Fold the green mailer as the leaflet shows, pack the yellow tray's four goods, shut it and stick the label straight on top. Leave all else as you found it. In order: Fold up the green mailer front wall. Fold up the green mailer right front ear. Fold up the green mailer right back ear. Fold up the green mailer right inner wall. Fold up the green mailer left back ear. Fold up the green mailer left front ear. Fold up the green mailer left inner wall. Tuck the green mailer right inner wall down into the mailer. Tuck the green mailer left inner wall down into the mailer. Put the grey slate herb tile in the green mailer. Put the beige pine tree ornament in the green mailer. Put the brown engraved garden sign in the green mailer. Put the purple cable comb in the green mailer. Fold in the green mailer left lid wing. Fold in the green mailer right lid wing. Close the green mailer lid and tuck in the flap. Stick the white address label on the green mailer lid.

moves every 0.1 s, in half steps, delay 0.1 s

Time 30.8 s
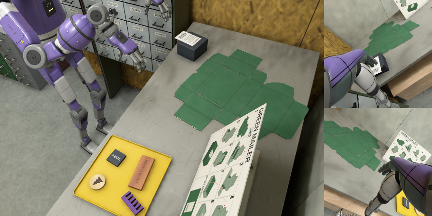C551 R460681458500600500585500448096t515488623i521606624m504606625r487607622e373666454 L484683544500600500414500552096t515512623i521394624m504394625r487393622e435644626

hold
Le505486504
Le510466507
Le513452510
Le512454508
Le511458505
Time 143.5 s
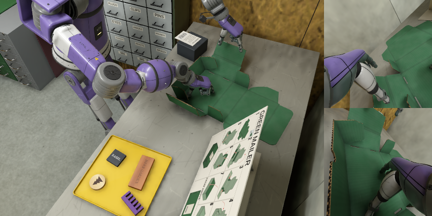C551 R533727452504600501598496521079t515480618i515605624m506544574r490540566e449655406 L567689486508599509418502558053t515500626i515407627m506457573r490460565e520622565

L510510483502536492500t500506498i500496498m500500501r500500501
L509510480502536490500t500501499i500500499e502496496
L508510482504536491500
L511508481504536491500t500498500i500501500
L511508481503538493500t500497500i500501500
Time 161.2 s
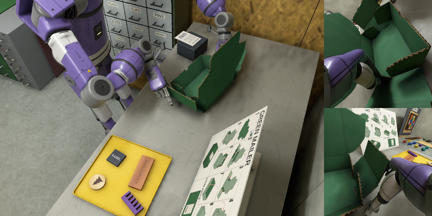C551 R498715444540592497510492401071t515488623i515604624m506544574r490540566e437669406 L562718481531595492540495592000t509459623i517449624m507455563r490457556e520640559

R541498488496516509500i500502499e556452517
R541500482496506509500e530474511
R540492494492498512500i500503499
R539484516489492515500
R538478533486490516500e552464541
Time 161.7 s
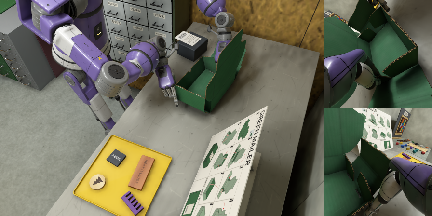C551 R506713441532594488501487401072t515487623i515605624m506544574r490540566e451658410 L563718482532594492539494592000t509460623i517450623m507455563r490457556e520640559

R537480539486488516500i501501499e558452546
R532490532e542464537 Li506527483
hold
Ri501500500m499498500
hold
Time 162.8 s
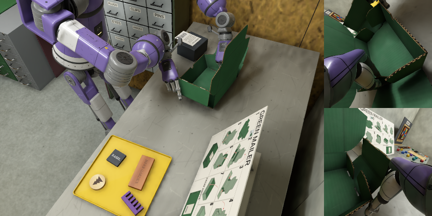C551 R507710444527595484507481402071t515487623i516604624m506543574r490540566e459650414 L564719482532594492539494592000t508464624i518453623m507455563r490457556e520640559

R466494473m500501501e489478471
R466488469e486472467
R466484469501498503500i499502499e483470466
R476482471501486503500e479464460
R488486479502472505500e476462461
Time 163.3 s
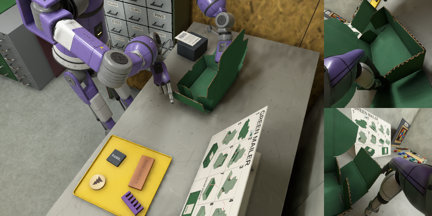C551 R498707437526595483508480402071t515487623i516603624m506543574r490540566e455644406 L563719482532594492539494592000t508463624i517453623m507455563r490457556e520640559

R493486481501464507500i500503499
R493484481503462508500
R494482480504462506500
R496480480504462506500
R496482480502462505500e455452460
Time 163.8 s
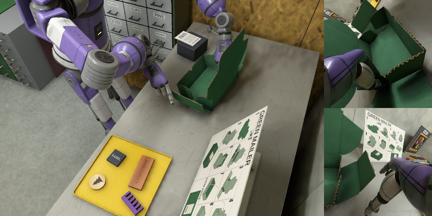C551 R495703432525597493539483409071t515488623i515604624m506543574r490540566e447633395 L563719482532594492539494592000t508464624i517453623m507455563r490457556e520640559

R497482479502462505500
R497482479504462506500
R495482478504462506500
R496480480504462506500
R496480480504462506500
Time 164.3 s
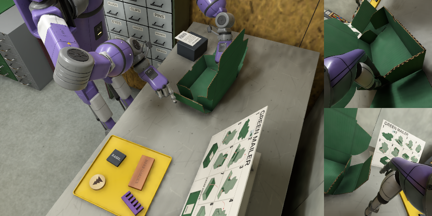C551 R493698427521598503568488428071t515488623i515605624m506543574r490540566e432622385 L563719482532594492539494592000t508464624i517453623m507455563r490457556e520640559

R496482480504462506500e428480474
R497482479504462506500e429486478
R497482479504462506500e431488482
R497480479504462506500e437490489
R496484480504462506500e446494493
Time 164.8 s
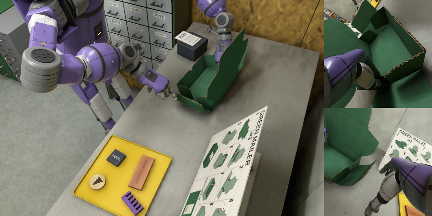C551 R491692423513599512589494456071t515488623i515605624m506543574r490540566e414617379 L563719482532594492539494592000t508464624i517453623m507455563r490457556e520640559

R498482479502462505500e452494494
R497484479502462505500e462492496
R498482481502464505500e470492497
R501488487503478503500
R502496495502492501500
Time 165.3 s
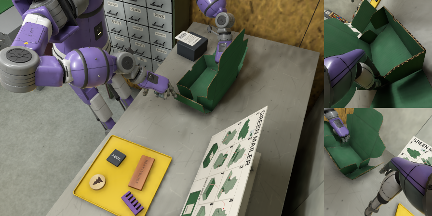C551 R489688418503599516599499488071t515488623i515605624m506543574r490540566e402615377 L563719482532594492539494592000t508464624i517453623m507455563r490457556e520641559

hold
hold
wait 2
R500502500
R499500502
R500500500
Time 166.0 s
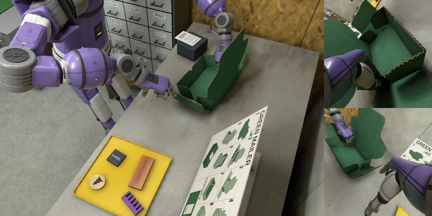C551 R489687418502598517600500492071t515488623i515605624m506543574r490540566e402615377 L563719482532594492539494592000t508463624i517453623m507455563r490457556e520640559

hold
hold
hold
R527498519494510493500 L489534504
R554494540490522484500 L489536504
R568492553489526482500 L489536504
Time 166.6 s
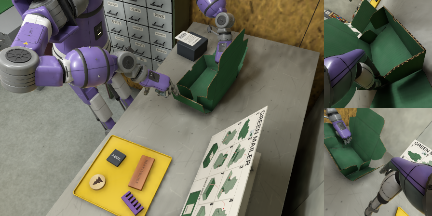C551 R492686420506599514599496487071t515488623i515605624m506543574r490540566e403615377 L563719482532594492539494592000t508464624i517453623m507455563r490457556e520641559

R569490551488526479500
R566492552488528479500e600524526
R567494550488528479500e606524537
R574496554487524481500e611522551 L489536504
R582500557485520484500e614522563
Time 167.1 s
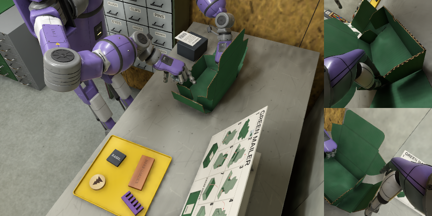C551 R510684433525597500591476465071t515488623i515605624m506543574r490540566e428621383 L563719482532594492539494592000t508464624i518453623m507455563r490457556e520641559

R585504559483518488500e615522576
R583510553483516490500e600522581
R571508532488512492500e568514564
R559506510491506496500
R549506485
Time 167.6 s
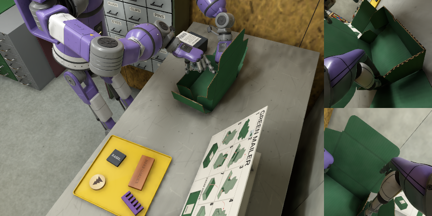C551 R530685444533593484582463456071t515488623i515605624m506543574r490540566e454626401 L563719482532594492539494592000t508464624i518453623m507455563r490457556e520641559

R546506472498500499500
R544506467
R537506473
R500506496i500503499e499498497
R460504521e496496494
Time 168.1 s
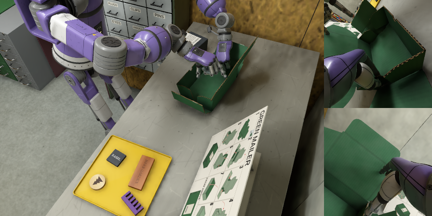C551 R540686439533593482582462457070t515488623i516603625m506543574r490540566e456628403 L563719482532594492539494592000t508464624i518453623m507455563r490457556e520641559

R440504530504502500500i499504498e493502490
R441502524508506502500e490506489
R447502505515514505500i500501500e483506484
R453500487522520505500
R455502477526524505500i500501499
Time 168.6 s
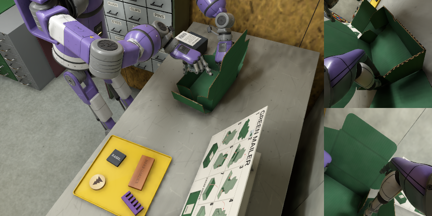C551 R525686443532594487579466449072t515488623i515605624m506543574r490540566e454628400 L563719482532594492539494592000t508464624i518453623m507455563r490457556e520641559

R458502476528524506500
R455506477526526505500
R452510476524526505500i500501500e464510473
R447512476522528501500
R443516476519530498500
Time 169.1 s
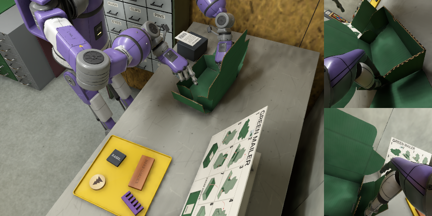C551 R512687438528596503565483426072t515488623i515606623m506543574r490540566e444631393 L563719482532594492539494592000t508464624i518453623m507455563r490457556e520641559

R446528480519532498500
R455538484517532497500
R476564495512526492500e489548504
R497590507510520487500e501562518
R510606516507516484500e506572529
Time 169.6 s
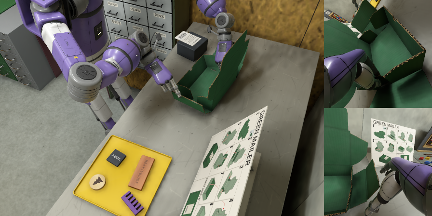C551 R501698435535593509543493410072t515488623i515606623m506543574r490540566e436640389 L563719482532594492539494592000t508464624i518453623m507455563r490457556e520641559

R517598516507514485500e507568534
R512564512504508491500e504544524
hold
R503504499
R503502499
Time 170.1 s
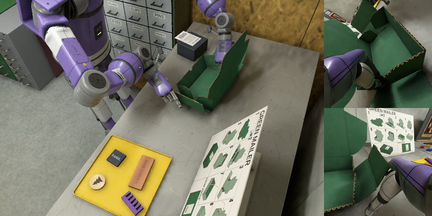C551 R503714438544589509535493407072t515488623i515606623m506543574r490540566e438653395 L563719482532594492539494592000t508464624i518453623m507455563r490457556e520641559

hold
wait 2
R513500506498514504500
R520500514497526507500
R525502518496530509500
R525502513494528508500
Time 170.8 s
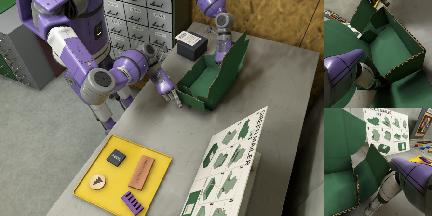C551 R505714439542591503524492403072t515488623i515606623m506543574r490540566e441655399 L563719482532594492539494592000t508464624i518453623m507455563r490457556e520641559

R531502505495522506500e539506540
R537502497495514506500e531496529
R538496500494504504500e529492524
R532490512491498505500
R525484522488496503500
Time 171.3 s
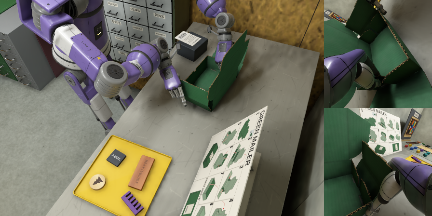C551 R512713441537593493512488401072t514488623i515606623m506544574r490540566e450657408 L563719482532594492539494592000t508464624i518453623m507455563r490457556e520641559

R523480522488496503500t502500500m501500500
R516488514493496501500t502500500
hold
hold
Rt503501500
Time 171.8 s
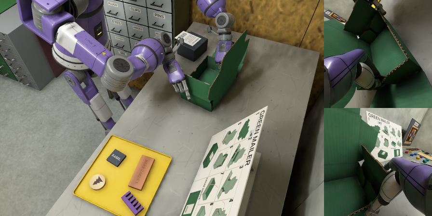C551 R515710444536593488515482403073t514487623i515606623m507544574r490540566e456655413 L563719482532594492539494592000t508464624i518453623m507455563r490457556e520641559

Rt503501501
hold
Rt502502501m499500500
R507500503498500504500
R517496516492498512500
R526492529487496518500
R533492535485502519500t503502500
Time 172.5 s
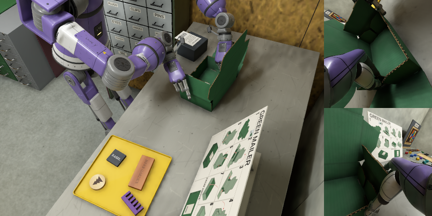C551 R516709445533593486516480403072t515488623i515606623m506544575r490540566e457655415 L563719482532594492539494592000t508464624i518453623m507455563r490457556e520641559

R534496535488508517500
R533500535489512515500e535492573
R530502531492512512500e530490569
R523502526t503501500e518498552
R518506519t504500500e505508533
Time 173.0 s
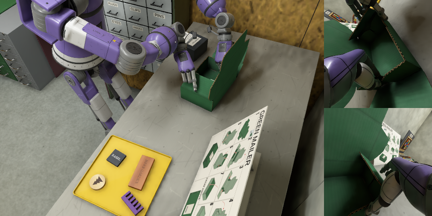C551 R523708454518595475514473405071t515489623i515606623m506544574r490540566e466653432 L563719482532594492539494592000t508464624i518453623m507455563r490457556e520641559

R512512512t504500500m501499500e499516522
R509518509t503502500e496520518
R508522506t504503500e495520515
R507524503t504503501i501497501e494520513
R505528498t504501500i501495502e493522510
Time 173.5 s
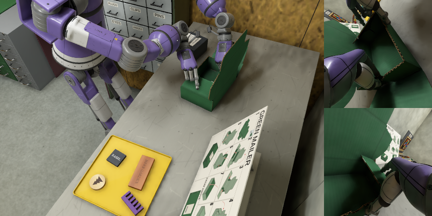C551 R525710457517595475514472405071t516490622i514610622m507543574r490540566e466656438 L563719482532594492539494592000t508464624i518453623m507455563r490457556e519641559

R504530495t503501500i502492503e492522507 L489536504
R503532493i502490504e491522505
R503534493t502502501i502488505e489524504
R504536491503500503500t501502501i502485506e488524503
R502538490i502483507e488524501
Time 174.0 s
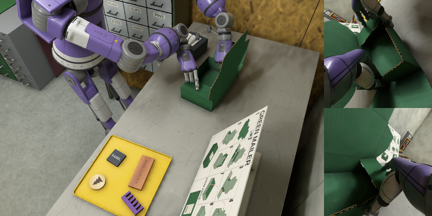C551 R525713458518594472513470406074t517490622i514615620m507543574r490540566e465660441 L563719482533594492539494592000t507463624i518453623m507455563r490457556e519641559

Ri502481507
Ri502478508
R502524490t501503500i499478507
Ri499478507
Ri498476507
Ri498475507
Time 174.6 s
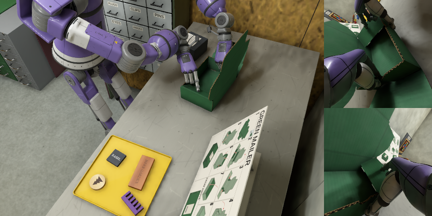C551 R526715458519594470514467407073t516490622i518612621m507543574r490540566e464662442 L563719482532594492539494592000t507463624i518453623m507455563r490457556e520641559

Ri498474507
Ri498473507
Ri497472507
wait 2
Ri496475506
hold
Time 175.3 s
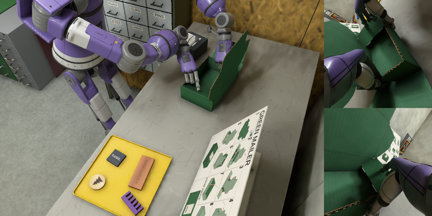C551 R526715458519593470515467407071t515489622i518607623m507543574r490540566e464662442 L563719482532594492539494592000t507463624i518453623m507455563r490457556e520641559

Ri495475505
hold
Ri495478504
Rt503502501i494478504
hold
Rt504503501
Ri494479504
hold
Ri493480503
hold
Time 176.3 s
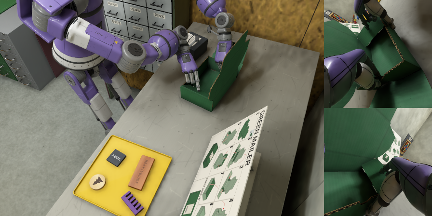C551 R526715458519594470516467407069t514489622i517603625m507543574r490540566e464662442 L563719482532594492539494592000t507463624i518453623m507455563r490457556e520641559

hold
Ri493482503
hold
Ri493483502
hold
Ri493484502
Ri493485502
Ri492486502
Ri492488501
Ri492489501
hold
Ri492490501
Ri492491500
Ri491492500
Ri491493500
Ri491493500
Ri491494500
Ri491495499
hold
Ri491496499
hold
Rt505501500i491496499
Ri491497499
Ri491497499
hold
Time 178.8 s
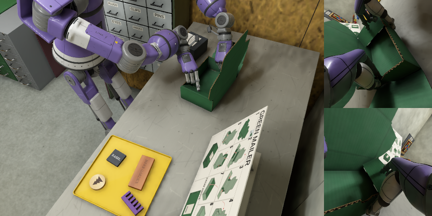C551 R526715459519594471517468407068t514491622i515606623m507543574r490540566e464662442 L563719482532594492539494592000t507463624i518453623m507455563r490457556e520641559

Ri491498499
hold
Ri491498498
hold
Ri491499498
hold
Ri491499498
hold
hold
Ri491500498
hold
hold
Ri491500498
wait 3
Ri491501498
hold
Ri494501498
Ri496501498
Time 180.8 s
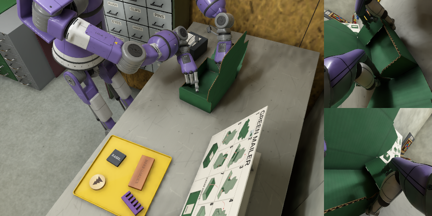C551 R526716458518594472516469406069t515491622i511607622m507543574r490540566e464662442 L563720482532594492539494592000t506462623i518453623m507455563r490457556e520641559

Rr500500501
Ri497501498
Ri498502498
hold
R500516487506506501500i499502498
hold
Ri499503498
Ri500503498
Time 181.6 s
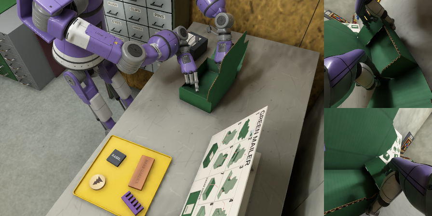C551 R526716458518594472515469406069t515491622i513607623m507543574r490540566e464662442 L563720482532594492539494592000t506462623i518453623m507455563r490457556e520641559

Rr500500501
Ri500503498
Ri500503498
hold
Ri500504498
hold
Ri500504498
hold
hold
hold
Ri501504498
hold
hold
Ri500504498
hold
Ri499503498
Ri499503498
hold
Rr500500502
hold
Ri498503498
Ri498503498
Ri498503498
Ri498503498
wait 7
Ri497502498r500499503
hold
hold
Rr500500502
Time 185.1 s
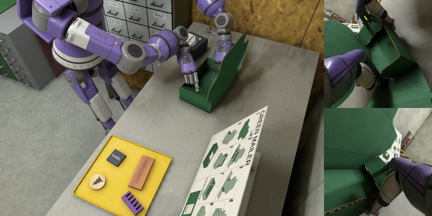C551 R526716458518595473515470406070t515491622i516608623m507543574r490539566e464662441 L563720482532594492539494592000t506462623i518453623m507455563r490457556e520641559

hold
Rr500501502
hold
hold
hold
hold
Ri497502498
Ri497502498
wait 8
Ri496502498
Rr500501503
hold
hold
hold
hold
Ri497501498
hold
hold
hold
hold
hold
hold
Rr500500503
hold
hold
Rr499500503
Ri497501499
R502514490507504503500
R508510493514506513500
R511504496523508522500
R512502497528508526500i497500499r501500500
R512502497528508526500i499498500r501500498
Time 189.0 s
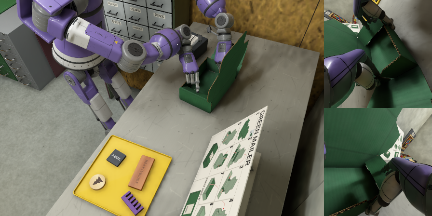C551 R526716459510597479515477404070t516491622i513610622m507543574r489540569e465661442 L563720482532594492539494592000t506462623i518453623m507455563r490457556e520641559

R511506496527504528500e513476501
R507510494526500529500i502496501r500500498e515470496
R504512491526500529500e513470495
R501516489523500526500i503496502e510478498
R501518489517500516500i504495502
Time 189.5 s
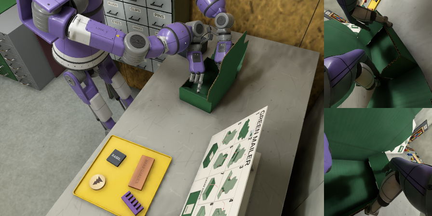C551 R527714460486599496516498401071t517491622i511610621m507543574r490540566e469654445 L563720482532594492539494592000t506462623i518453623m507455563r490457556e520641559

Ri505495502
R497522492t501501500i506496502
hold
Rt500501501i504498501
hold
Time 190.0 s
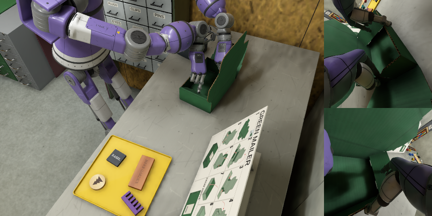C551 R527713460480598499518502402068t518491622i515606623m507543574r490540566e470652445 L563720482532594492539494592000t506462623i518453623m507455563r490457556e520641559

Rt500501500i503500500
hold
Rt500501500i502502499
hold
Ri501504498
Ri500505498
Rt500501500
Ri499506497
R498516490i499506497
Ri499506497
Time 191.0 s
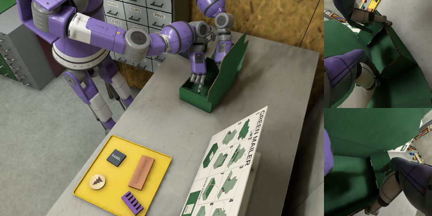C551 R527714460481598500518504402068t517491622i517605624m507543574r490540566e470652445 L563720482532594492539494592000t506462623i518453623m507455563r490457556e519641559

R501520494509500509500t499498501i499507497
R502524496513494515500t499497500i499507496
R499528493515488520500t499497500i499507496
R496524489512484521500i500505497
R495518491509488515500
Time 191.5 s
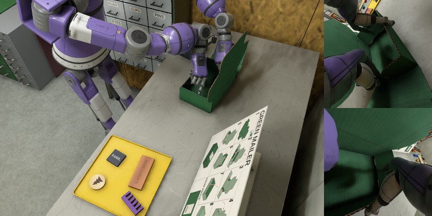C551 R527717460471596504524511403072t516488623i515608623m507543574r490540566e470652447 L563720482532594492539494592000t506462623i518453623m507455563r490457556e520641559

hold
R499510493503500503500
Rt499502501
R499508493
Ri500504498
Rt498505501
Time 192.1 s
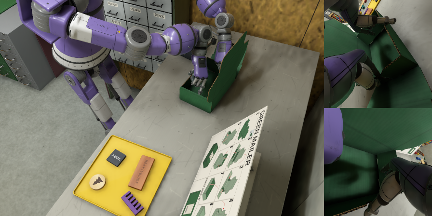C551 R526717460467594505527514405076t516484622i515609622m507543574r490540566e470652448 L563720482532594492539494592000t506462623i518453623m507455563r490457556e519641559

R496504485502508501500t498506502
R491500476502514501500t499506502
R491496472502518501500
R491494472500516504500t499506501i497504497
R490494474498502508500t499506502i497505497
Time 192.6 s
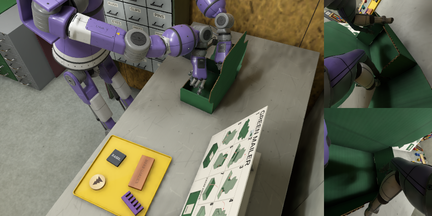C551 R525716458468594508521516403073t514486622i519605624m507543574r490540566e470652445 L563720482532595492540495592000t506462623i518453623m507455563r490457556e520641559

R486498478497484512500t500505501i493508495
R482502481496472514500i492511494
R480502480496468514500t501498499i491513493
R480500480496470514500t501496499
R480502480493470515500i490514492e495494472
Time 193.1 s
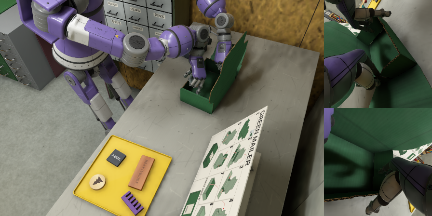C551 R522714455460591498541516410067t515491623i519603625m507543574r490540566e469652439 L563720482532595492540495592000t506462623i518453623m507455563r490457556e520641559

R482504481493470515500t500498500i492513493e496492474
R482506481492468514500i491512493
R484506477491470511500i490511493
R484506477491470509500i490510493
R484506477493470510500i491508494
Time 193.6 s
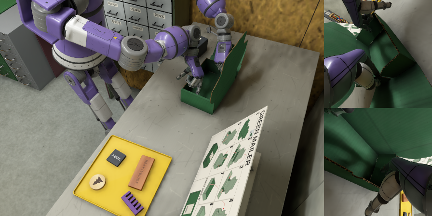C551 R518714453455587479566516427074t515488623i516610622m507543574r490540566e468650433 L562720481532595492540495592000t506462623i517453623m507455563r490457556e520641559

R485506475494470508500i492506495
R488504479495480506500i493504496
R494504484
Ri494502497
Ri494501498
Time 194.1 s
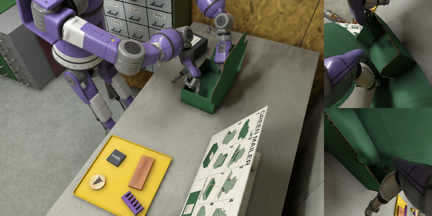C551 R515714450458584467580517442075t515488623i514612621m507543574r490540566e466650427 L562720481532595492540495592000t506462623i517453623m507455563r490457556e520641559

Ri495501498
R497504488501506498500i495500499
R496504485510504493500i495499499
R492502483518504489500i495499499
R490502482521502488500i496498500e472500446
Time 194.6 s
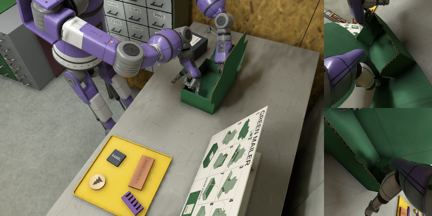C551 R515714450461588471581517444074t515488623i514611621m507543574r490540566e465650425 L562720481531595492540495592000t506462623i517453623m507455563r490457556e520641559

R490502482522502486500e469500446
R491502485521504488500i495497500
R491506485518504490500i495497500
R494512489511504496500i495496500
R495520491502504501500
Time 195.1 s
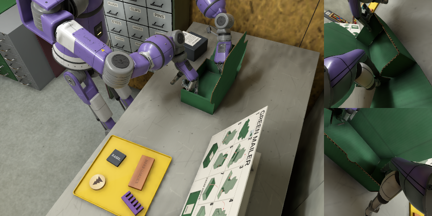C551 R514713449474596487584516449074t515488623i515610622m507543574r490540566e457650412 L562720481532595492540495592000t506462623i517453623m507455563r490457556e520641559

R495524491i495496500
R495524491i496496501
R495520491499506506500
Ri497496501
R494514489i497495501
